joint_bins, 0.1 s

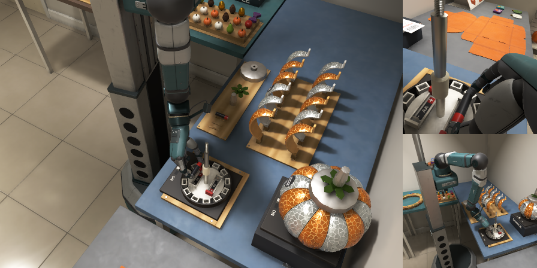R joints 66 79 122 -66 46, 258 -363 74, 51 -9 -85, -19 -98 -2, 30, tips 15 15 124, 15 76 125, 6 45 63. Torso joints 935. Base. Camera 454 -894 978, -19 58 -79, 95 31 0

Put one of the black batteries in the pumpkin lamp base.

127 132 123 129 130 39 128 128 128 128 128 128 128 128 128 128 128 128 128
